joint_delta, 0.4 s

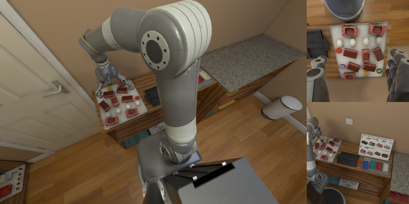R joints -10 12 18 104 -26 76 -82, 502 212 279, 0 0 -100, 0 100 0, 152, tips 0 -92 176, 30 90 178, 0 90 178, -30 90 178. Torso joints 793. Base. Camera 6 133 789, 51 -19 -84, -34 -94 0

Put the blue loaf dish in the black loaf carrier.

R501500500500501500498500 B500500431
